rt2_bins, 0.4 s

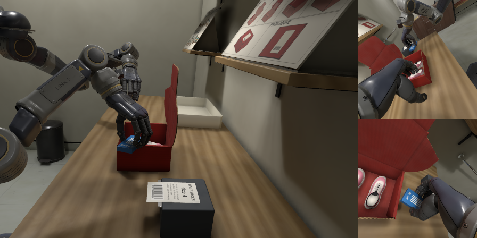R 545 -122 927, 0 -1 -100, 95 -30 0, 40, tips 15 18 124, 21 74 125, 4 74 125, -13 73 121, -27 70 109. L 480 196 962, -5 -19 -98, -23 96 -17, 69, tips 15 -5 124, 21 -89 126, 4 -89 125, -12 -89 122, -27 -88 110. Base. Camera 599 -745 1193, 11 95 -30, 99 -9 9

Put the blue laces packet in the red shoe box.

0 133 192 128 128 128 181 188 128 128 128 128 128 128 128 128 128 128 128 128 128 128 128 128 128 128 128 128 128 71 128 128 128 128 128 128 128 128 128 128 128 128 128 128 128 128 128 128
